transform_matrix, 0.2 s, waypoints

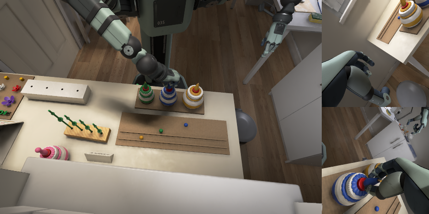R 424 -72 888, 3 1 -100, -12 99 1, 11, tips 12 26 104, 20 51 105, 4 49 105, -9 36 47. L 391 352 961, 0 0 -100, -86 50 0, 38, tips 13 -5 95, 13 -74 96, 5 -37 62, -8 -34 55. Base. Camera 817 -226 1478, -45 14 -88, 25 97 2
right matrix: -0.992 -0.121 0.027 0.424 -0.120 0.993 0.010 -0.072 -0.028 0.007 -1.000 0.888; gripper: 0.011; thumb: 0.012 0.026 0.104; index: 0.020 0.051 0.105; middle: 0.004 0.049 0.105; ring: -0.009 0.036 0.047
left matrix: -0.504 -0.864 -0.001 0.391 -0.864 0.504 0.002 0.352 -0.001 0.002 -1.000 0.961; gripper: 0.038; thumb: 0.013 -0.005 0.095; index: 0.013 -0.074 0.096; middle: 0.005 -0.037 0.062; ring: -0.008 -0.034 0.055
base: 0.000 0.000 0.000

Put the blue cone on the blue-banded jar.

right matrix: -0.992 -0.120 0.028 0.424 -0.120 0.993 0.010 -0.072 -0.029 0.007 -1.000 0.882; gripper: 0.000; thumb: 0.012 0.029 0.104; index: 0.020 0.050 0.105; middle: 0.004 0.048 0.105
left matrix: -0.504 -0.864 -0.001 0.391 -0.864 0.504 0.003 0.352 -0.002 0.002 -1.000 0.961; index: 0.013 -0.074 0.097
